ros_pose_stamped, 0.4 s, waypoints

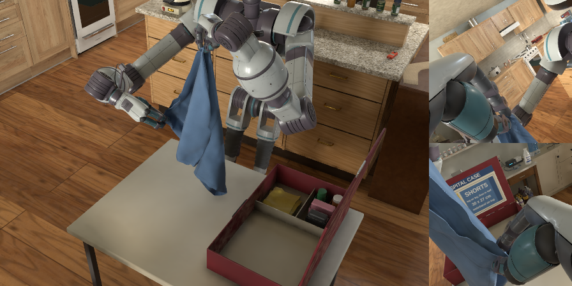R 632 -40 401, -66 45 -61, 57 82 -1, 0, tips 22 51 152, 29 69 155, 6 65 153. L 553 94 691, -25 -44 -86, 43 75 -50, 0, tips 23 -46 153, 31 -63 155, 7 -60 153. Base. Camera 1746 852 1360, -68 -41 -60, -52 85 1
right_pose: {position: {x: 0.6321, y: -0.0400, z: 0.4007}, orientation: {x: -0.269, y: -0.855, z: -0.130, w: 0.425}}
right_gripper: {position: 0.0000}
right_thumb: {thumb_x: 0.0216, thumb_y: 0.0506, thumb_z: 0.1520}
right_index: {index_x: 0.0292, index_y: 0.0687, index_z: 0.1545}
right_middle: {middle_x: 0.0062, middle_y: 0.0646, middle_z: 0.1534}
left_pose: {position: {x: 0.5531, y: 0.0937, z: 0.6914}, orientation: {x: -0.248, y: -0.933, z: 0.252, w: 0.067}}
left_gripper: {position: 0.0000}
left_thumb: {thumb_x: 0.0226, thumb_y: -0.0465, thumb_z: 0.1530}
left_index: {index_x: 0.0309, index_y: -0.0632, index_z: 0.1549}
left_middle: {middle_x: 0.0068, middle_y: -0.0603, middle_z: 0.1535}
base: {forward: 0.0000, left: 0.0000, turn_left: 0.000}

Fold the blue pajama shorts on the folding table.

right_pose: {position: {x: 0.6359, y: -0.0424, z: 0.4027}, orientation: {x: -0.278, y: -0.857, z: -0.134, w: 0.413}}
right_thumb: {thumb_x: 0.0251, thumb_y: 0.0738, thumb_z: 0.1418}
right_index: {index_x: 0.0288, index_y: 0.0495, index_z: 0.1464}
right_middle: {middle_x: 0.0067, middle_y: 0.0576, middle_z: 0.1501}
left_pose: {position: {x: 0.5565, y: 0.0958, z: 0.6914}, orientation: {x: -0.231, y: -0.937, z: 0.254, w: 0.060}}
left_gripper: {position: 0.0001}
left_thumb: {thumb_x: 0.0250, thumb_y: -0.0746, thumb_z: 0.1413}
left_index: {index_x: 0.0290, index_y: -0.0435, index_z: 0.1457}
left_middle: {middle_x: 0.0066, middle_y: -0.0528, middle_z: 0.1494}
base: {forward: 0.0006, left: -0.0005, turn_left: 0.000}
